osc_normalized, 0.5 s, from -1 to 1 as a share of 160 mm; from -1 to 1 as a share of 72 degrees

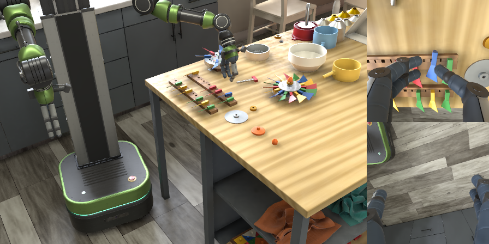R 660 -171 1046, 0 0 -100, 100 0 0, 126, tips 0 -75 146, 12 74 147, -12 74 147. L 408 598 906, -5 0 -100, 100 7 -5, 20, tips 0 19 145, 12 -17 147, -12 -18 146. Base. Camera 1911 -129 1810, -78 26 -56, 35 93 -6

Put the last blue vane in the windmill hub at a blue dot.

[0.002, -0.001, -0.001, 0.000, 0.000, 0.000, -1.00, 0.000, 0.000, 0.000, 0.000, 0.000, 0.000, 0.000, 0.000, 0.000, 0.060, -0.025, -0.235, -0.001, -0.003, -0.003, 0.69, 0.000, 0.000, 0.000, 0.000, 0.000, 0.000, 0.000, 0.000, 0.000, 0.000, 0.000, 0.000]
